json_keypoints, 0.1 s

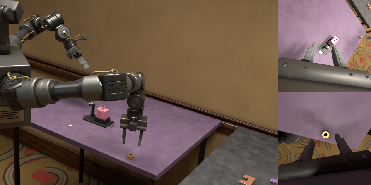R 536 -317 83, 2 7 -100, 86 -51 -2, 58. L 494 214 257, 51 -43 -75, -40 -89 24, 42. Base. Camera -154 -1692 908, 42 83 -36, 90 -42 9
{"right": {"points": [533.0, -325.5, 202.5, 501.8, -297.5, 83.4, 569.4, -337.2, 82.2]}, "left": {"points": [433.6, 265.8, 346.5, 481.9, 186.6, 264.2, 506.8, 241.8, 249.4]}, "base": [0.0, 0.0, 0.000]}

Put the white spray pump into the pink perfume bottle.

{"right": {"points": [534.4, -319.4, 180.7, 501.1, -299.6, 60.5, 569.1, -338.7, 60.8]}, "left": {"points": [449.4, 209.1, 320.5, 490.1, 138.2, 227.4, 513.9, 194.6, 215.7]}}
